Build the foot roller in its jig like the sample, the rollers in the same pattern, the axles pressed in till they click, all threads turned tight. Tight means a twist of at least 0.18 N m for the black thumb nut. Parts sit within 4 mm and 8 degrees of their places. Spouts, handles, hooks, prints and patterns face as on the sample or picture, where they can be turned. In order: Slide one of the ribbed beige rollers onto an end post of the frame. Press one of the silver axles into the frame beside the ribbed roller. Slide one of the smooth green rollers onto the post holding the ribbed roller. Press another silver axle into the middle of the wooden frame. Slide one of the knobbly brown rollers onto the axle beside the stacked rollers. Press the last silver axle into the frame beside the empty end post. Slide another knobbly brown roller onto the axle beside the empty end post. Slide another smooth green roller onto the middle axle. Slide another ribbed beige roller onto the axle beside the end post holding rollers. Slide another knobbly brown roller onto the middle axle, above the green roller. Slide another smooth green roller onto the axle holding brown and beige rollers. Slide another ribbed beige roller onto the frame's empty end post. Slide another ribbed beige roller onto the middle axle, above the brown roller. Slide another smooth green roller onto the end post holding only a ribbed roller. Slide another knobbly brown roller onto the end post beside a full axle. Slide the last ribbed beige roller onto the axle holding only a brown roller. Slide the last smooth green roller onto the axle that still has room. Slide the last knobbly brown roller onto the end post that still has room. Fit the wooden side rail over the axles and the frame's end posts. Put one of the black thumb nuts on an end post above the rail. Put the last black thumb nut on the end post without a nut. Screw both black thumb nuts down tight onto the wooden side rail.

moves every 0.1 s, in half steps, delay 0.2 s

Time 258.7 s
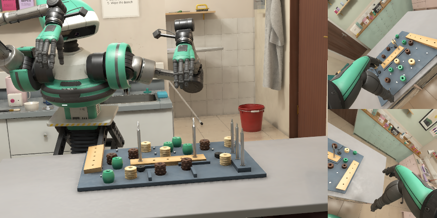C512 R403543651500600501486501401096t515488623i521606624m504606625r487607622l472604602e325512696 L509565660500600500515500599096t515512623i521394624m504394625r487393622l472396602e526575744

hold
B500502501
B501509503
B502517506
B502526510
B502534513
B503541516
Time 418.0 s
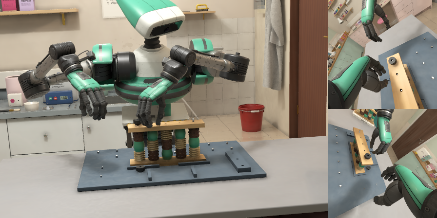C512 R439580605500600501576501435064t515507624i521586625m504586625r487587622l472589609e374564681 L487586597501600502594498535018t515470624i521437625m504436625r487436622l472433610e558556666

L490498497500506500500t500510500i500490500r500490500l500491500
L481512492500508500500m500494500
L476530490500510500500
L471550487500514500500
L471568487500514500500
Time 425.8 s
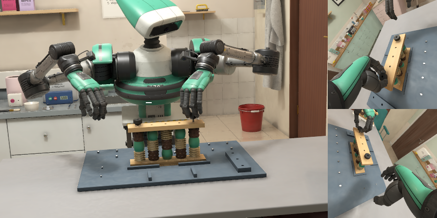C512 R439580605500600501576501435064t515507624i521586625m504586625r487587622l472589609e374564681 L518584611501600502563498578018t515469624i521437625m504435625r487441622l472439609e591554685

hold
Lt502486496m500505499
hold
hold
R511500501t500506500i500495500m500494500r500494500l500496500
R526500502t500512500i500489500m500489500r500489500l500490500
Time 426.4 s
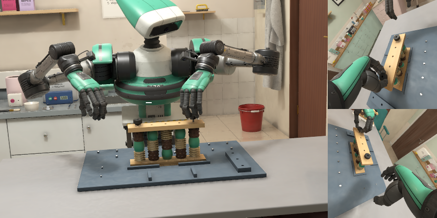C512 R439580605500600501576501435064t515507624i521586625m504586625r487587622l472589609e374564681 L518584611501600502563498578018t515469624i521437625m504435625r487441622l472439609e591555685

R550502504t500512500i500488500m500488500r500488500l500490500
R571502504t500502500i500497500m500499500r500494500
R590502505t501504499i500498499m500499499r500495500l500495500 Lt502487496
R598504507t500501500i500497500m500497500r500498500l500500499
R594504507t500504500i500495500r500498500l500497500
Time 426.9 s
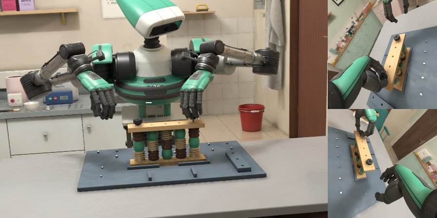C512 R449580605500600501576501435042t515518625i521575626m504575625r487575622l472578610e378564677 L518584611502600502563498578018t515469624i521437625m504435626r487441622l472439609e591555685

R579502506t500501500i500500501m501500500l500498500
R554500504t500509499i500497500m500498500r500499500
R532502503t500501500i500499500e516494488
R515500501t500503500i500496499
Rt500498501i501500500
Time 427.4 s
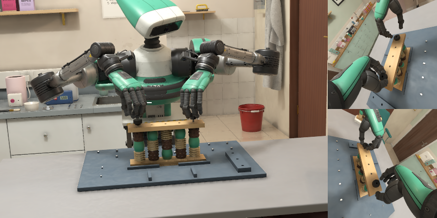C512 R471581607499600501576501435036t515522624i521573626m504574625r487572622l472574609e390565668 L518584611501600502563498578018t516469624i521437625m504435626r487441622l472439609e591555685

R502498501i500501500 Lt501488497
hold
hold
hold
R499500502500494500500t500501500i500499500m500499500r500499500l500499500 L500502500500490500500t501489497i500508498m500503499
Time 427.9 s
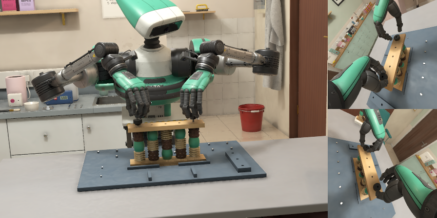C512 R473581607500600501576501435034t515523625i521571625m504571625r487572622l472574609e391564667 L518584611501600502563498578018t516469624i521437625m504436625r487441622l472439609e591555685

R499502502500486500500 L500504500500478500500t500490498i500507498
R500506500500472500500 L500506500500458500500t500491498
R500508500500458500500 L498506499498438499500t500492498m500502499
R500510500501446498500 L498502499498420499500t501494498i500505498e482476486
R500510500501440498500 L498500499498406499500t501495499i500504499
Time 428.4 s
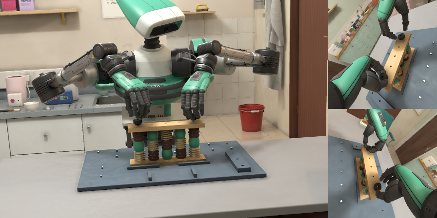C512 R473582607499600501583501444032t515523625i521571625m504570625r487571622l472573609e391565667 L518585611501600502549497587018t515470624i521438625m504435626r487441622l472439609e591554685

R500510500500436500500 L499500497499400497500
R500510500500434500500 L502500496499398497500t504491498i499504499m500505498
R501508498500434500500 L505500496498398499500t502491497m501506498e427484454
R502506501500434500500 L506502497499398497500t501493498i499502499r500502500l500502500e422460463
R504506502500434500500 L509502500499398497500t500495499e416438471
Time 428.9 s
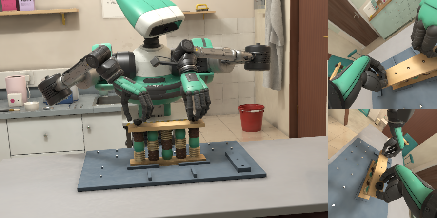C512 R473585607500600501600500497032t515523625i521571625m504570625r487571622l472573609e399567663 L516586610501600502466498594016t515468624i522441624m503433626r487441622l472439609e580549676

R504502502498436499500 L508500502499400497500t499494499m500508498e415428484
R502504501500446500500 L508502502499416497500t500491498i500501500e422446488
R500498500498460499500 L506500501501438498500t501491498i500499501m500507498e444466495
R502506501499480502500 L505502503502466501500t503493498i500497501m500504498
R503496499499494502500 L504502502502488501500t503494499i500496502m500504499
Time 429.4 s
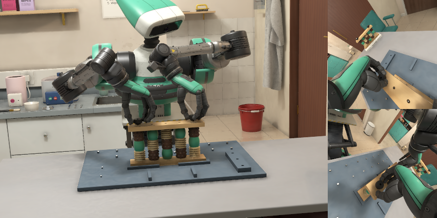C512 R473586607501600502585499553032t515523625i521570625m504570625r487571622l472573609e413563657 L517586609501600501406501533015t514469624i521443623m504435626r487443622l472441609e559535669

Lt499498499m500503499
Lt498499499i500499500
Lm500502499
Lt498499500m500501500
Lt500499500e499488502
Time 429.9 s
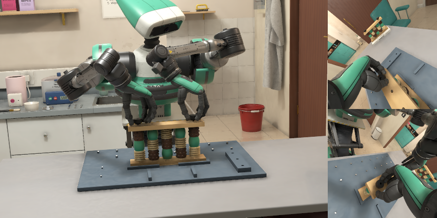C512 R473587607500600502580499561032t515523625i521571625m504570625r487571622l472573609e416562657 L518586609502600501402501518016t517469624i521440625m504436625r487443622l472441609e555534669

Lt500500501i500499501m500499500r500499500l500499500
L501500503500500500500t500501500i500498501m500499500r500498500l500498500
L499500502t499502500i500498501m500498500r500497500l500497500
Lt499503500i500497500m500498500r500497500l500497500
Lt498506500i500493500m500495500r500493500l500493500
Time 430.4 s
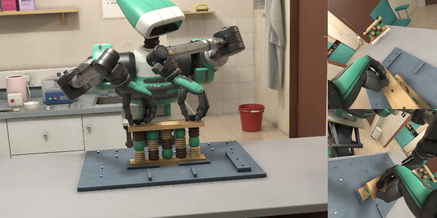C512 R473587607500600502580499560032t515523625i521571625m504570625r487571622l472573609e416562657 L518586609501600502402501518018t519470624i521438626m504435626r487442622l472440609e555533669

Lt497507500i500492500m500495500r500489500l500489500
Lt498504500i500494500m500497500
Li500498500
Lt499500500
L502498501e498490504
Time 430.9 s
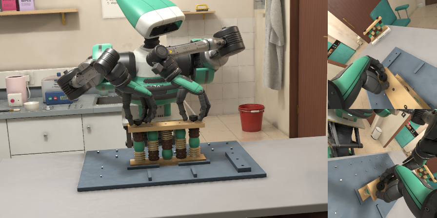C512 R473587607500600501580499560032t515523625i521571625m504570625r487571622l472573609e416562657 L518586609501600502402501518033t516477625i521429626m504429626r487430622l472428609e554533669

L501498503e495484504
L500498504e495484504
Le496490503
L502500501
hold
